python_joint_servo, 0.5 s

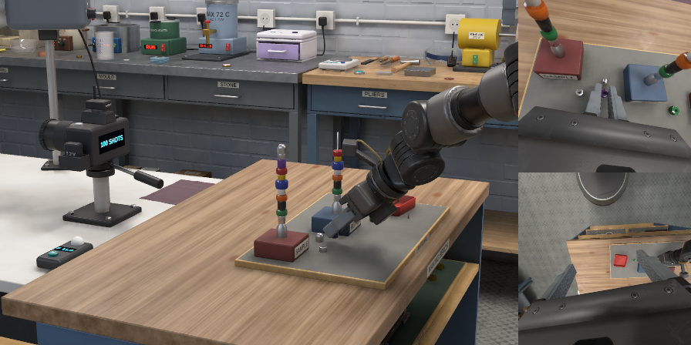R joints 161 1 -141 102 -26 60 -166, 450 -82 386, 0 0 -100, 0 100 0, 110. L joints 91 32 -117 87 -26 -23 -61, 722 201 42, 67 -23 -71, -33 -94 0, 13. Torso joints 755. Camera 486 1609 517, 25 -94 -25, -97 -25 -1
right.servo_j([2.804, 0.012, -2.463, 1.783, -0.454, 1.054, -2.895])
right.gripper.move(0.110)
left.servo_j([1.588, 0.559, -2.038, 1.515, -0.446, -0.399, -1.073])
left.gripper.move(0.013)
torso.move(0.755)

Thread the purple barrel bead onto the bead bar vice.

left.servo_j([1.775, 0.536, -1.970, 1.584, -0.671, -0.335, -0.922])
left.gripper.move(0.007)
